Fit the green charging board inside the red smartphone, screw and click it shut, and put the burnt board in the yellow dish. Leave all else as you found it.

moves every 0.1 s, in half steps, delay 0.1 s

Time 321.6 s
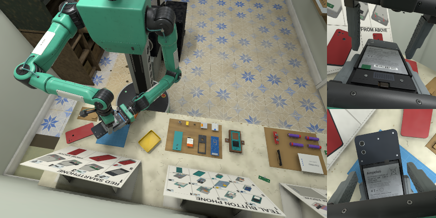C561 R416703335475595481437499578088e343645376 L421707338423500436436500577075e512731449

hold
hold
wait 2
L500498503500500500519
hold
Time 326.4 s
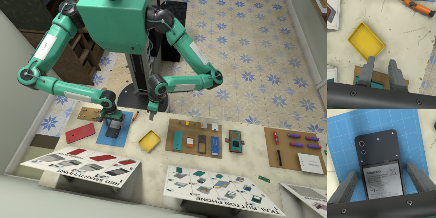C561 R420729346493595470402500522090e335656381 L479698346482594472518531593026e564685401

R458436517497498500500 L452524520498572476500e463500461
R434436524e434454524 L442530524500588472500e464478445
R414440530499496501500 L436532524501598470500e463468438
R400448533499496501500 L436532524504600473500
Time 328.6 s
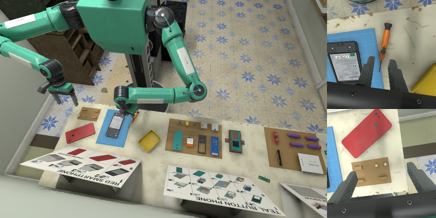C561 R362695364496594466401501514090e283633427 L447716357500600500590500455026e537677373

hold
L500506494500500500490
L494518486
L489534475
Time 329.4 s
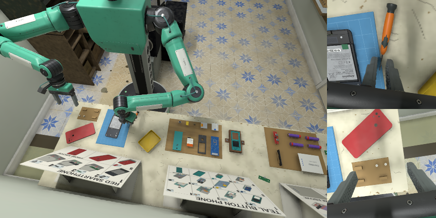C561 R362695364496594466401501514090e283633427 L443728348500600500590500456016e533680373

L496522490
L500512497
L501506501
hold
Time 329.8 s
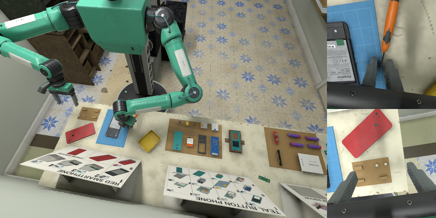C561 R362695364496594466401501514090e283633427 L442731347500600500590500456016e532681373

hold
L501502501
L501498501
hold
L501498501500500500500
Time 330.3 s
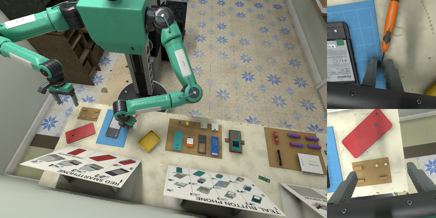C561 R362695364496594466401501514090e283633427 L442731347500600500590500456016e532681373

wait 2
L501498501500500500494
hold
L501498501500500500496
L501498501500500500497
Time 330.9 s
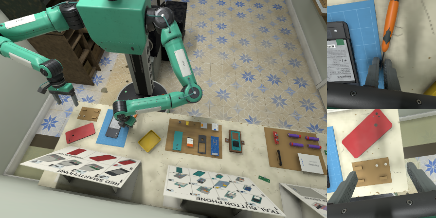C561 R362695364496594466401501514090e283633427 L442731347500600500590500456006e532681373

R501498501 L501498501500500500497
hold
L501494501
L501488501
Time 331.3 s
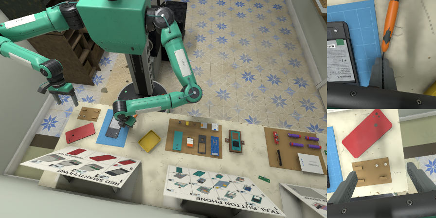C561 R362695364496594466401501514090e283633427 L442731347500600500590500456001e532681373

L501478501
L501464501
L500454503499492501500
L494452506499478507500
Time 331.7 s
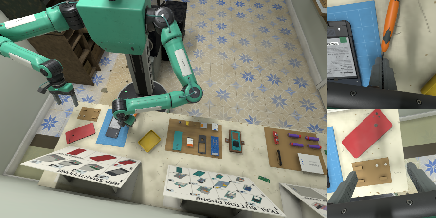C561 R362695364496594466401501514090e283633427 L442727346500600500590500456001e532679372

L489460506497458511500e501510507
R504496501 L484474507497440517500e500524517
R513492499503496500500 L479486507499426521500e503534523
R527484493506492497500 L476492507502416524500e502540527
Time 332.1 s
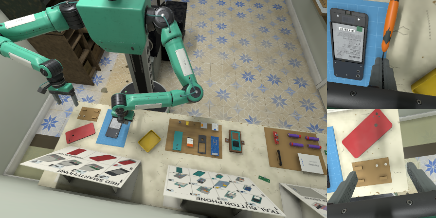C561 R362695364496594466401501514090e283632426 L440719347492600497598507483001e533680373

R548470486510486493500 L475492506504412527500e502544530
R569456478515480487500 L476492504507412530500e500546534
R585448474520476486494 L477492503511412531500e499548535
R596442471521472484500 L479492502516414532500e495550540
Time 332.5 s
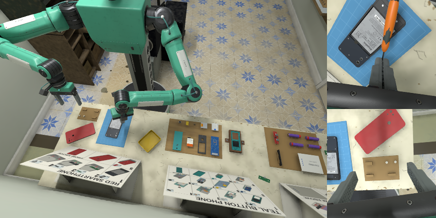C561 R374688360506597475400507502090e290629415 L434717348475596489581527552001e533692382

R600438470523470483494 L480490500519416535500e492552542
R600438470524470481494 L480488500521416535500e492552545
R593442471523472483494 L482488499526418537500e486552548
R583448476518476484494 L483488497527420538500e483554554
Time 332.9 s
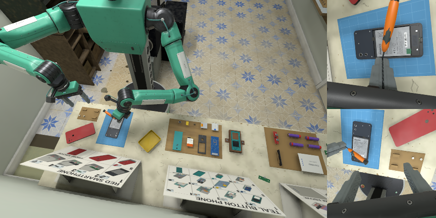C561 R395675354521598495403520483074e304625399 L429715348460590482527530592001e531703391

R564460481514482489494 L484488499528426539500
R542472488508488491494 L484486501529436542500
R521484496504494496494 L480480506523452545500
R508494500501498499494 L476474510512472548500
